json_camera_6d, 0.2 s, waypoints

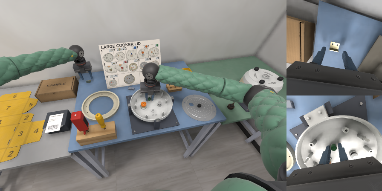R 39 17 814, 0 67 75, 100 -4 3, 25. L -421 -134 980, 0 66 75, 97 -18 16, 54. Base. Head -10 48. Camera 689, 0 -67 -75
{"right": {"position": [0.039, 0.017, 0.814], "rotation": [-0.048, -0.745, 0.666, 0.999, -0.038, 0.029], "gripper": 0.025}, "left": {"position": [-0.421, -0.134, 0.980], "rotation": [-0.248, -0.724, 0.644, 0.969, -0.185, 0.165], "gripper": 0.054}, "base": [0.000, 0.000, 0.000], "head": [-0.169, 0.831]}

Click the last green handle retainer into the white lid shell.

{"right": {"position": [0.045, -0.006, 0.797], "rotation": [-0.052, -0.744, 0.666, 0.999, -0.041, 0.032], "gripper": 0.025}, "left": {"position": [-0.421, -0.134, 0.981], "rotation": [-0.247, -0.724, 0.644, 0.969, -0.184, 0.165], "gripper": 0.054}, "base": [0.000, 0.000, 0.000], "head": [-0.170, 0.830]}
